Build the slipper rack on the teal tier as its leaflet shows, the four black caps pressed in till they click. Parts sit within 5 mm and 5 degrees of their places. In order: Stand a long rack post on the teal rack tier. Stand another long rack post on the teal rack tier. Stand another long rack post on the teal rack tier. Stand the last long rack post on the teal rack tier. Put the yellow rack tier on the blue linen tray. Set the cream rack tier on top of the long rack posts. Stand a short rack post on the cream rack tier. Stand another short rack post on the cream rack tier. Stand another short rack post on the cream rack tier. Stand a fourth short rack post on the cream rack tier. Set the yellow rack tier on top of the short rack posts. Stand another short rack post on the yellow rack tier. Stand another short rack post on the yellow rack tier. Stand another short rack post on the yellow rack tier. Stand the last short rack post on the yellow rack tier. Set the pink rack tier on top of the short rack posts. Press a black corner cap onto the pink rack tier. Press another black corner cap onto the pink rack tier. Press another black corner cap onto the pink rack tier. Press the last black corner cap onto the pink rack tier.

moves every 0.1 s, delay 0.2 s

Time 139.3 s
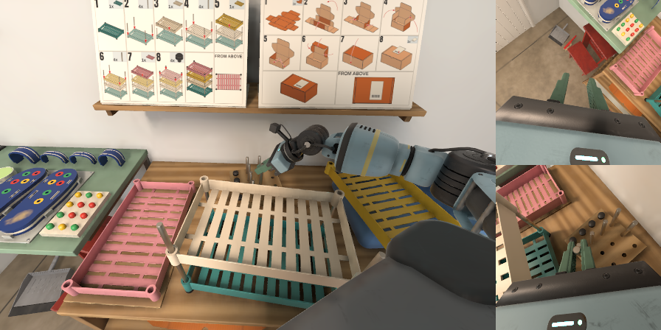C540 R508612380436572527538499592011e604566317 L357577238469580551586500552035e396508140 E473540

R466466489500500499500
R463466493
R465470495500501500500
R472477497500501501500
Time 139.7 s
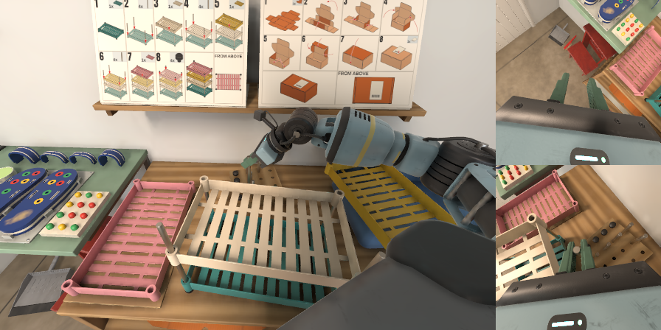C540 R496599373438574526538500592011e598563322 L357577238469580551585500552035e396508140 E473540

R480484497
R490492498
hold
hold
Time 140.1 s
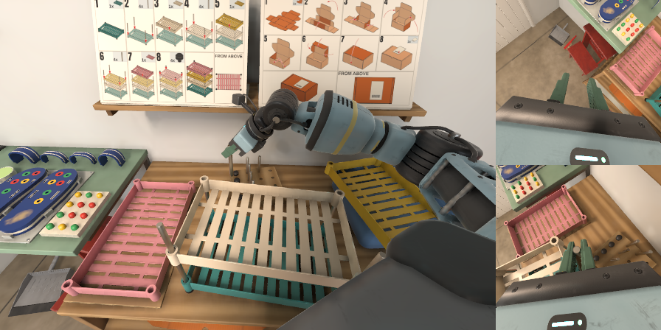C540 R484588371437573527539500592011e589561326 L357577238469580551585500552035e396508140 E473540

hold
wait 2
R494495498e496495502
R487489496e491493504
R482484493501500501500e487493505
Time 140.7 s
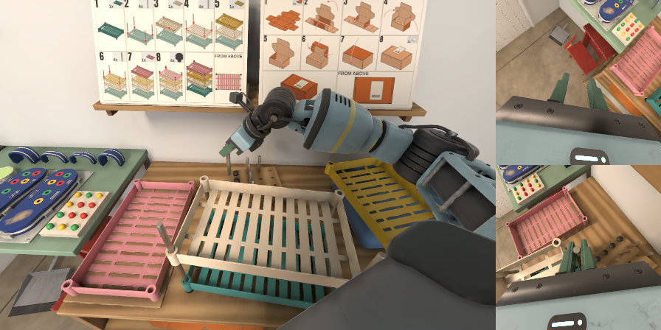C540 R483588371437573527539500592011e588561327 L357577238469580551586500552035e396508140 E473540

R480484490
R479485488
R480488487
R481491486
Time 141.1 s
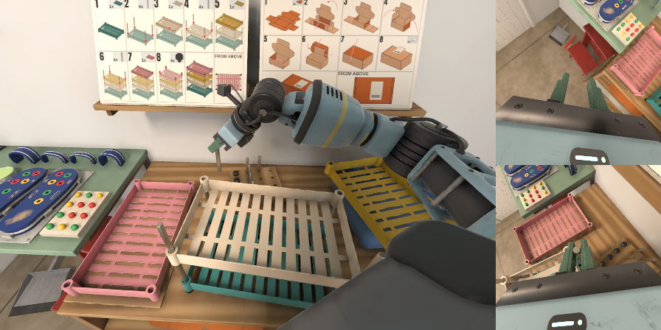C540 R475581367437573527539500592011e583558329 L357577238469580551585500552035e396508140 E473540

R483496486
R487501489
R492506493
R496507496
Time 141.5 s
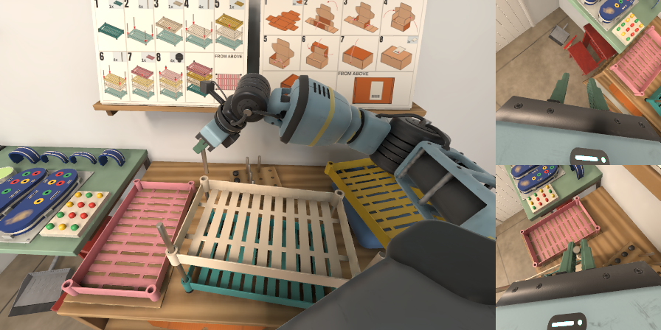C540 R468578362437573527539500592011e576557330 L357577238469580551585500552035e396508140 E473540

R498506499
hold
hold
hold
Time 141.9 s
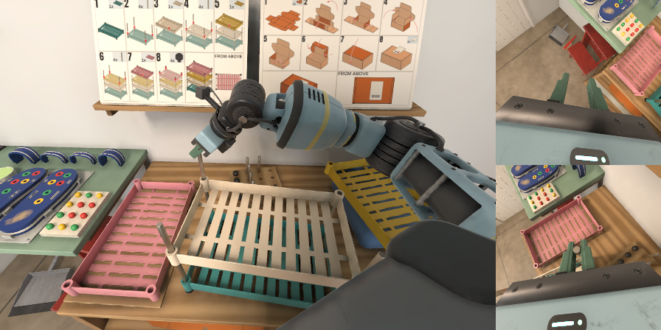C540 R466581360437573527539500592011e574558330 L357577238469580551586500552035e396508140 E473540

R502503501500499499500
R502507501499499499500
R502509500
R501509500
R500509500
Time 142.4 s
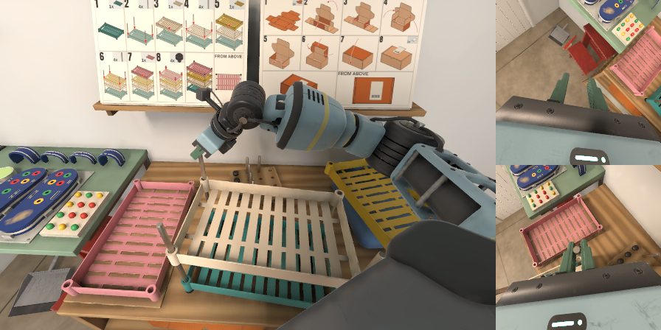C540 R466582360437573526538500592011e575559330 L357577238469580551586500552035e396508140 E473540

R500508500
R500506500
R500504500
R500502500
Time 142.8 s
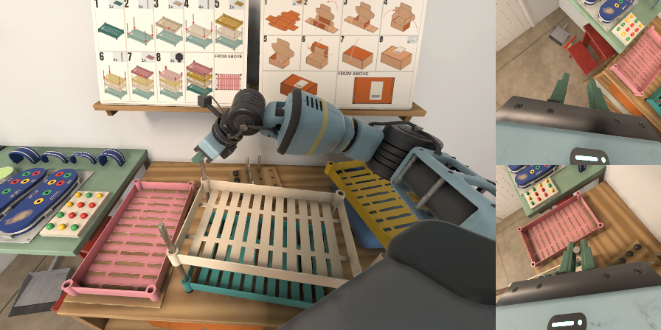C540 R466586360437573526538500592011e575560330 L357577238469580551586500552035e396508140 E473540

hold
hold
hold
hold
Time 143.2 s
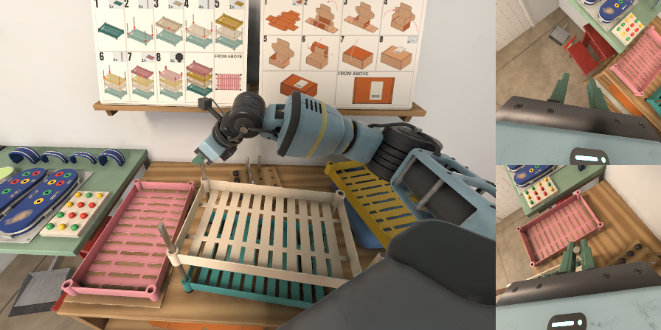C540 R466587360437573526538500592011e575561330 L357577238469580551586500552035e396508140 E473540

R500500500500500500517
hold
hold
hold
